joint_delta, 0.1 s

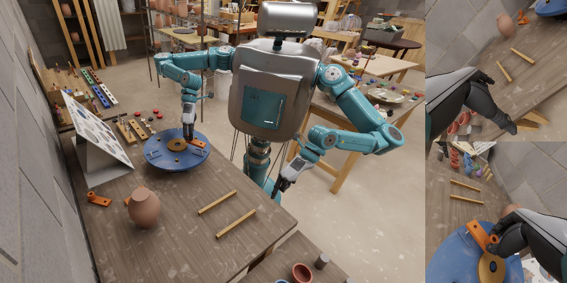R joints 84 63 -79 132 56 -68 53, 453 -202 168, 0 0 -100, 94 34 0, 15, tips 16 29 124, 24 59 126, 7 60 125. L joints 48 55 -46 121 49 -71 31, 484 218 112, 0 -1 -100, -92 39 0, 72, tips 15 12 123, 16 -106 124, 6 -44 74. Torso joints 289. Base. Camera 1059 223 706, -70 -37 -61, -48 87 3

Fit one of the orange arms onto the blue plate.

R496501499500497506499485t502516495i498491497m500494497 L500500500500500500500499t500499501i500501500m500500501
